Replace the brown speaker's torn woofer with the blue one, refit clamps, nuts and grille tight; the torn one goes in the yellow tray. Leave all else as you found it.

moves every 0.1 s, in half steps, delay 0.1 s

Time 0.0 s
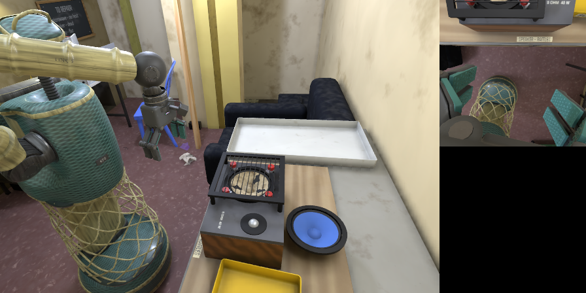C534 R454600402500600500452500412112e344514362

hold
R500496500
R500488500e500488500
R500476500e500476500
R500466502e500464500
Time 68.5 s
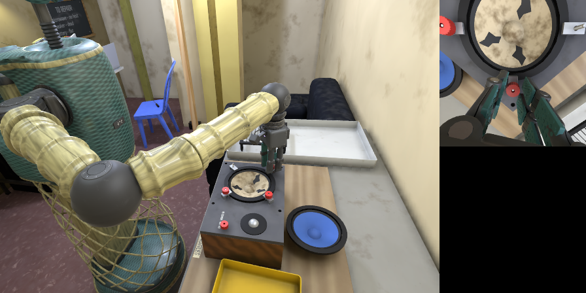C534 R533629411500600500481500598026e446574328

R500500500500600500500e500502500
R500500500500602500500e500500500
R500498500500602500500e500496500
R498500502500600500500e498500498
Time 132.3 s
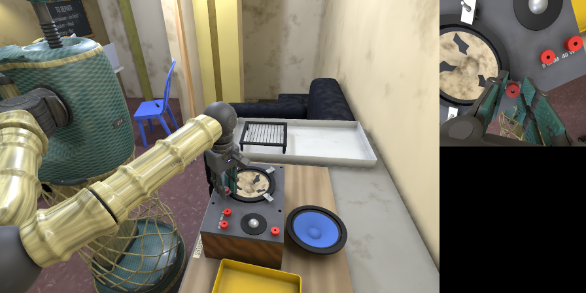C534 R495629386500600500417500445027e412581300

hold
hold
hold
R500498502500498500500
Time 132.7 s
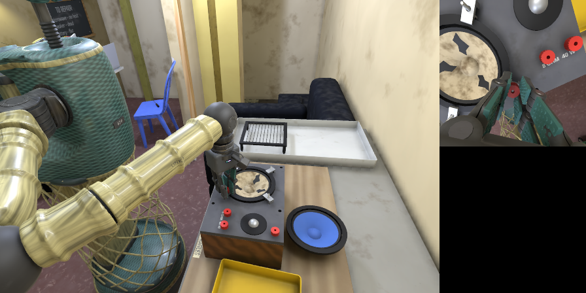C534 R495629386500600500417500445016e412581300

R500498502500484500500
R500498502500466500500e498500498
R500498502500440500500
R500498502500414500500e500504500
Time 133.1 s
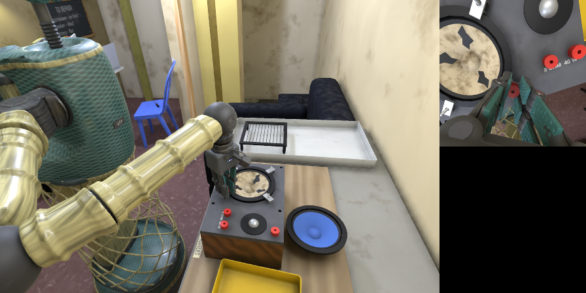C534 R495629386500600500428500431015e412581300

R500498502502402500500
R500498502502400500500e500498500
R500496502502398500500e500500500
R500496502502398500500e496504498
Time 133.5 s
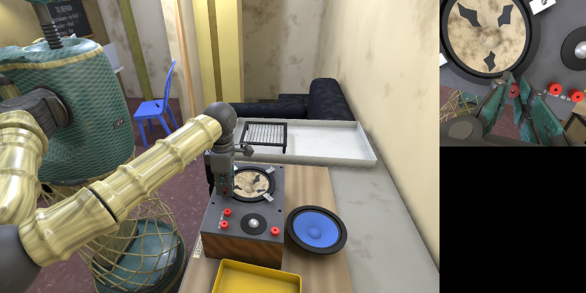C534 R495629386500600500492500400015e412581300

R500496502502398500500e496500498
R500496502502398500500e502498502
R500496502502398500500e500498500
R500496502502400502500e498500498
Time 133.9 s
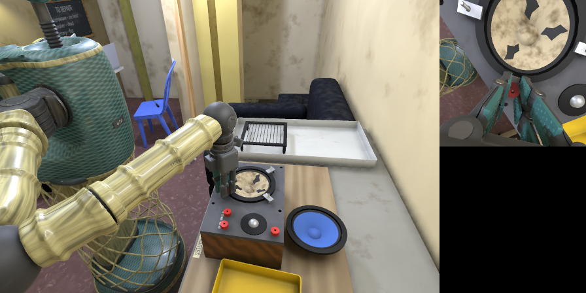C534 R495629386500600500563499422015e412581300

R500496500502400502500e500500500
R500496502502400502500e498498498
R500496502500398502500e502496500
R500494502500398502500e502496500
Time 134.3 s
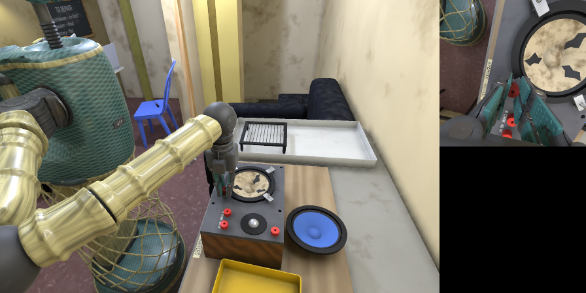C534 R495629386500600500599500486015e412581300

R500494502502400502500e498500498
R500494502500400502500e498500498
R500494502500398500500
R500494502500400500500e498498498
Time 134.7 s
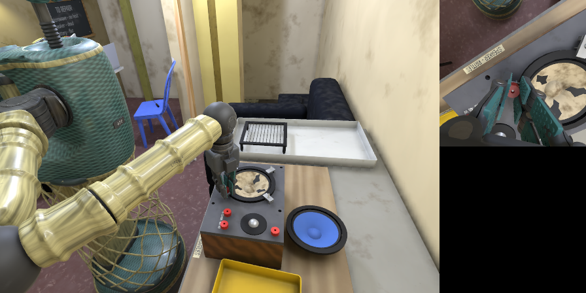C534 R495629386500600500582500558015e412581300

R500494502500400502500
R500494502500398502500e504500502
R500494502500400500500e500502500
R500494502502400500500e502500502
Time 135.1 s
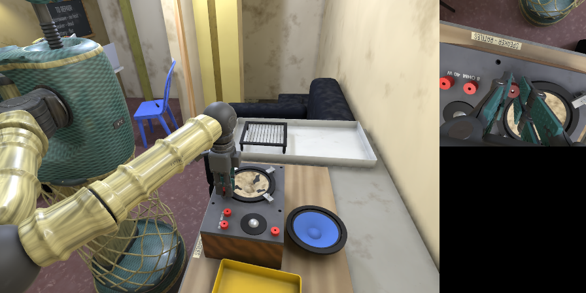C534 R495629386500600500511500599015e412581300

R500494500500398502500e498498498
R500492500500398500500
R500496502502426500500e502498502
R498502502500466500500
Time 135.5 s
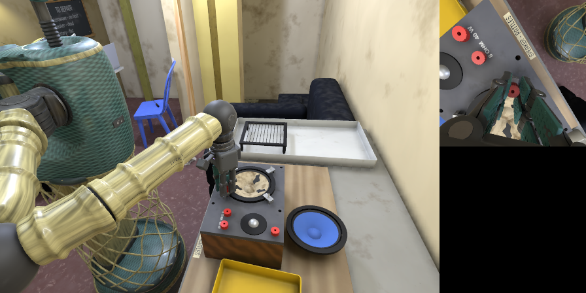C534 R495628386500600500449500586015e412580300

hold
hold
R500496502500502502500
R500480500500510500500
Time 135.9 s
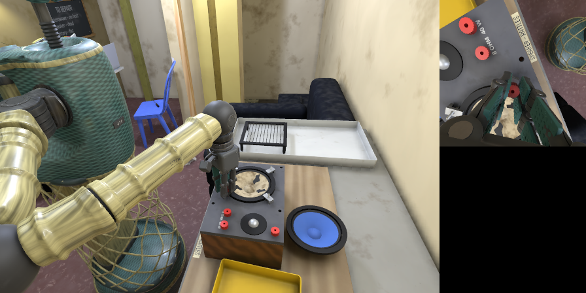C534 R495628386500600500442500582015e412580300

R498466496500522500500
R489468481500552500500e481488489
R484478467500584500500e467496482
R481490457500600500500e459496479
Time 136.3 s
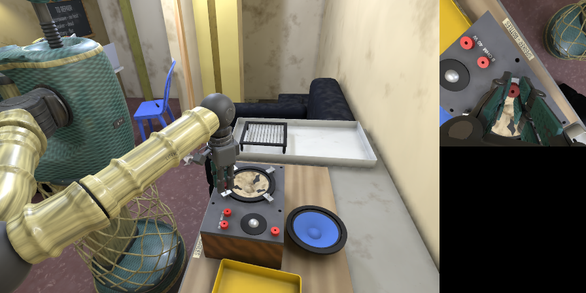C534 R493622384500600500468500595015e410578299

R481496457500600500500e461494481
R481498457500602500500e461498483
R479500458498600502500e459500481
R479500456498602502500e457496481
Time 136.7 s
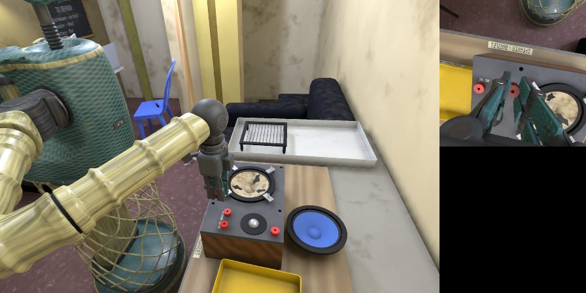C534 R489621374500600500542500591015e401577295

R481504457498602500500e455500481
R481508458498600500500e457502483
R481514460500600500500e461504487
R484524467500602500500e467508490
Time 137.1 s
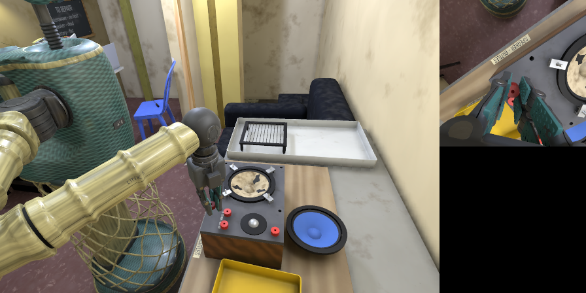C534 R485623364500600500593500537015e392577291

R488534477498594500500e475514492
R493540487498564500500e484512495
R498538496500530500500e492510497
R500526502500510500500
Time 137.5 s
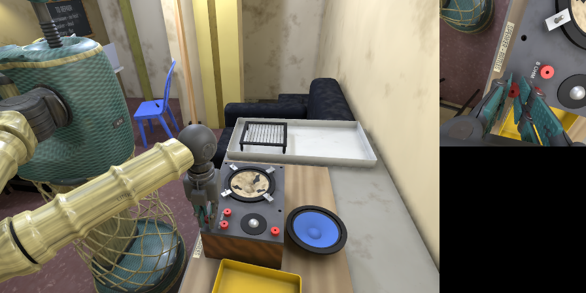C534 R483632360500600500598500480015e386580289

R502510502
R500506502
hold
hold
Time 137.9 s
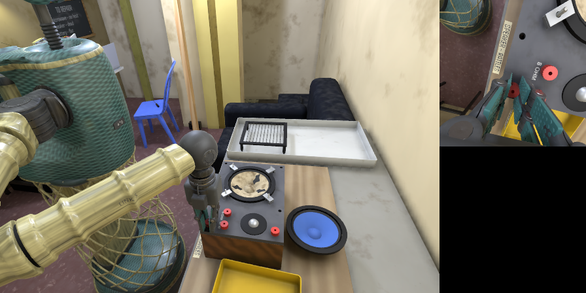C534 R483633360500600500598500478015e386580289

R500500502500500500514
hold
hold
hold
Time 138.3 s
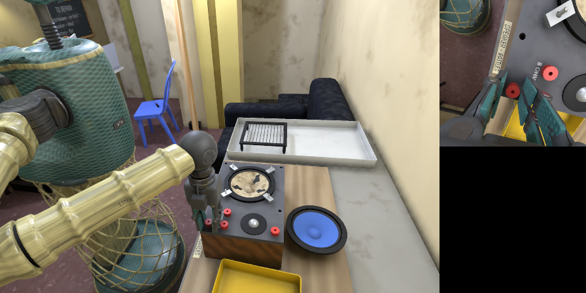C534 R483633360500600500598500478030e386580289

R500488500
R500468500
R502456504500482500500
R503458512500448500500
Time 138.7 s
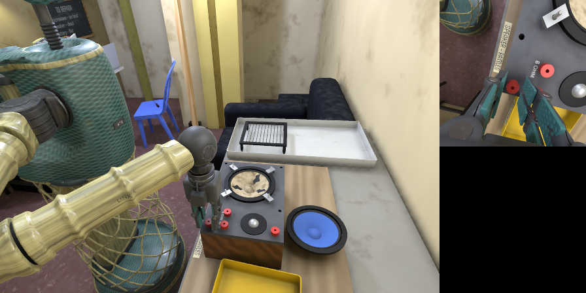C534 R483629360500600500598500480029e386579289

R507466521500420500500
R510476529500406500500
R511484535500402502500
R511492539500400502500
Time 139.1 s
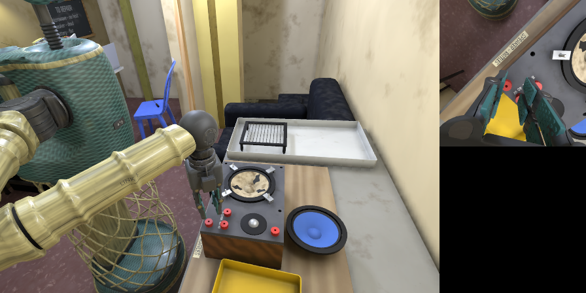C534 R485622365500600500588500547029e391573291

R513496541502398500500
R513498541502398500500
R511498541502398500500
R511500539500398500500
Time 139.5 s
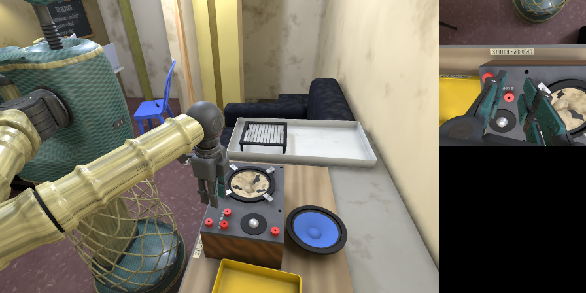C534 R487622373500600500540500592029e397571293

R513500539500400500500
R513498539502400500500
R509506535502412500500
R506518525500438500500
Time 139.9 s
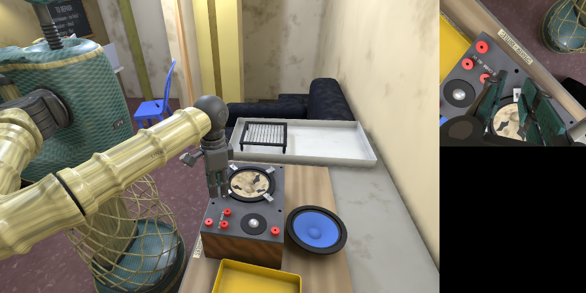C534 R490622382499600500461500592029e405568297

R503520514500464500500
R502510504500484500500
hold
hold
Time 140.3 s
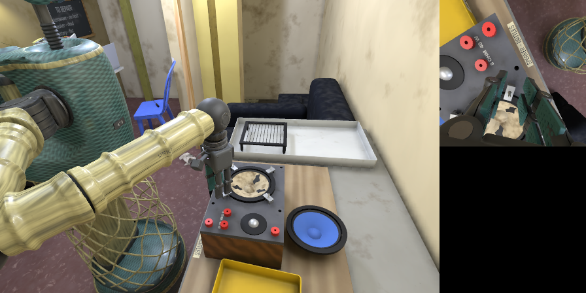C534 R491625384499600500445500584029e407568298

hold
R500514502500502500500
R500530504
R500534504500502500500
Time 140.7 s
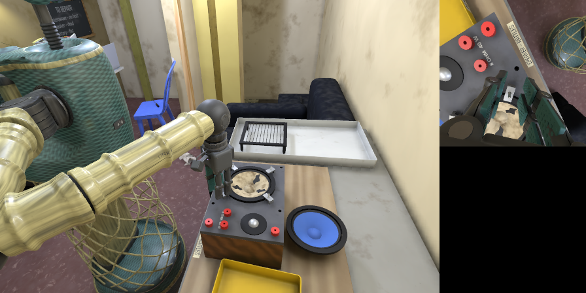C534 R491627384499600500446500584029e407569298

R500526502
R500518500
R500512500
Re498512498
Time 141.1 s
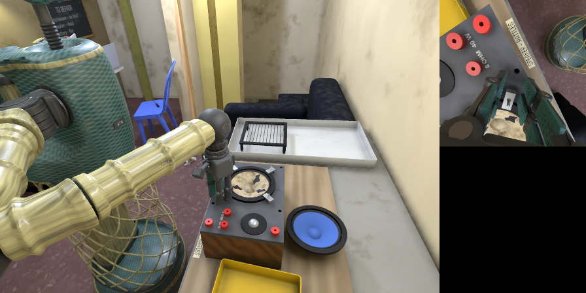C534 R491632384499600500447500585029e407570298

hold
hold
R500498502500500500470
hold
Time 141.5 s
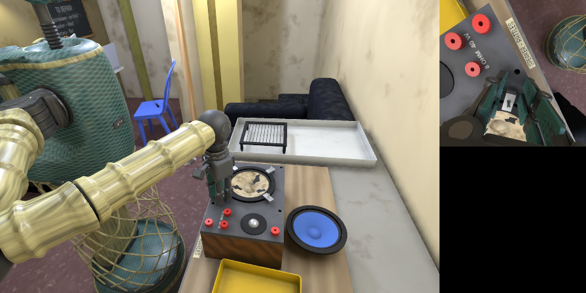C534 R491633384499600500447500585029e407572298

hold
hold
hold
hold
R500480502
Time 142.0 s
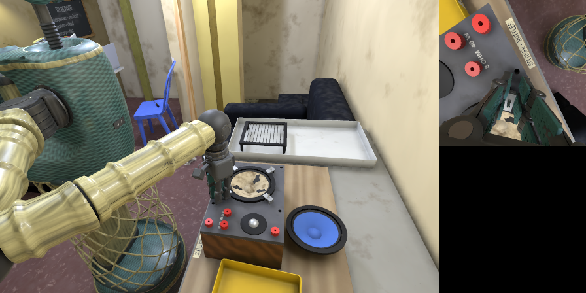C534 R491633384499600500447500585015e407572298

R498462500
R490454495
R483460491
R473490484
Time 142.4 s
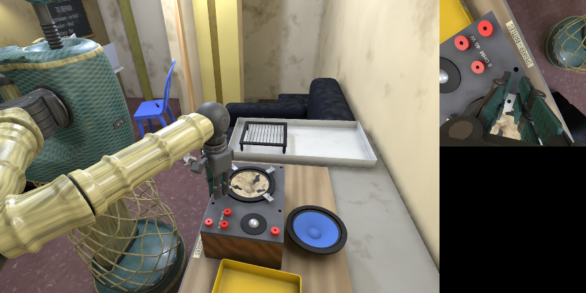C534 R490626384500600500447500585015e406569297

R469522482e469516484
R483540489e481528489
R496538498
R502526502
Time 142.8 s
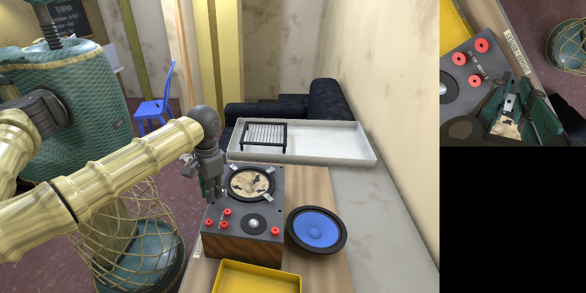C534 R485630380500600500447500585015e401571295

R500514502
hold
R500500500
hold
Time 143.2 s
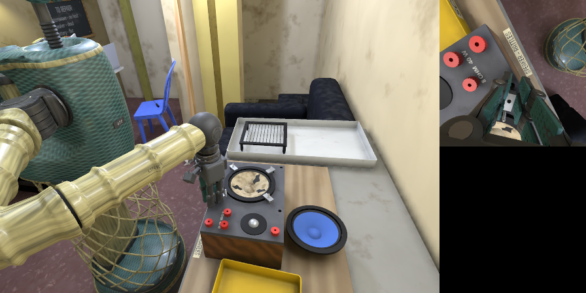C534 R485633380499600500447500585015e401572295

R500500502
R500500502500498500512
hold
hold
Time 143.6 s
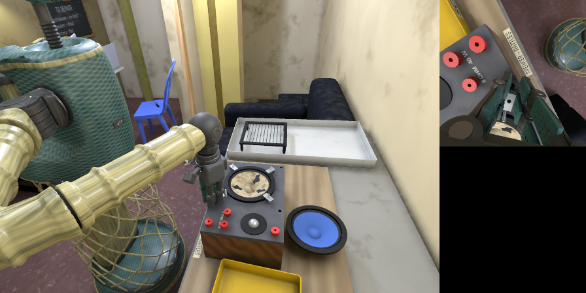C534 R485633380499600500446500584027e401572295

hold
R500494502
R500476502
R502458506500506498500
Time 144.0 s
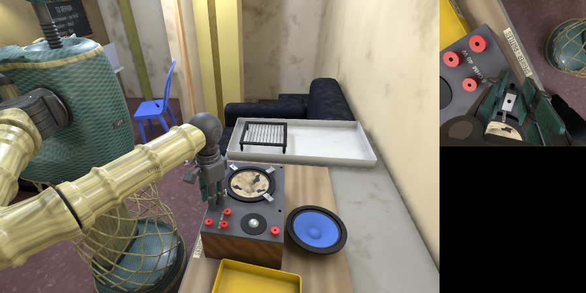C534 R485632380499600500446500584027e401571295

R508452527500534500500e519482509
R516456549500562500500e544484523
R525472570500580500500e560480532
R528488582500586500500e571480541
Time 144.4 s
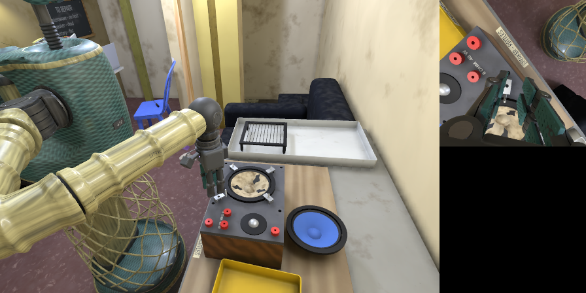C534 R488622388500600500475500597027e409566299

R526496586500588500500e575488546
R528496586500590500500e575488550
R528500586500588500500e572486553
R528500588500590500500e572486557
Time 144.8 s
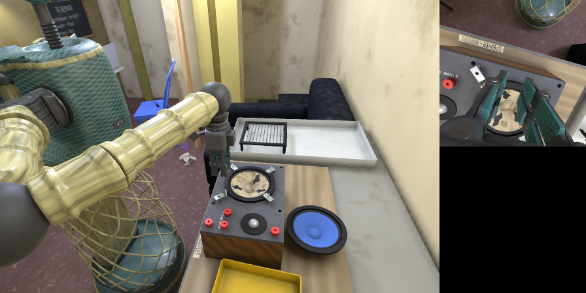C534 R493621403500600500532500595027e421564307

R528500584500586498500e566486557
R519512564500566498500e547500540
R511522535500540498500
R505516512500518500500
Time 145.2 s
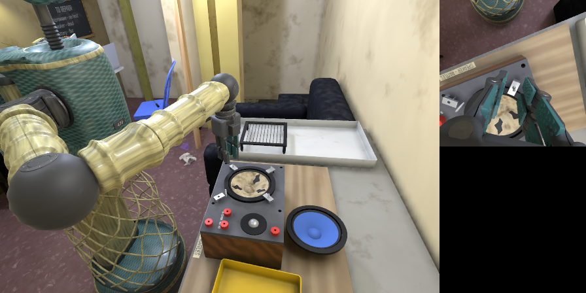C534 R499623421500600500582500558027e436562319

hold
hold
hold
R498514502
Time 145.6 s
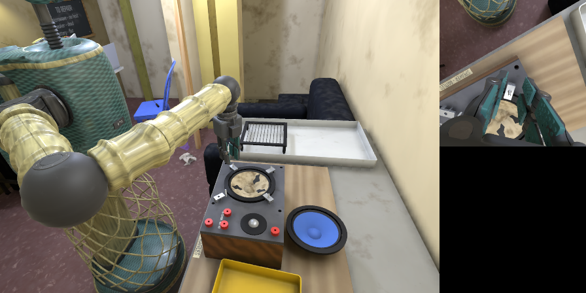C534 R499625422500600500584500554027e437562319

R498530502
R500534502
R500528500e500520498
R500520500
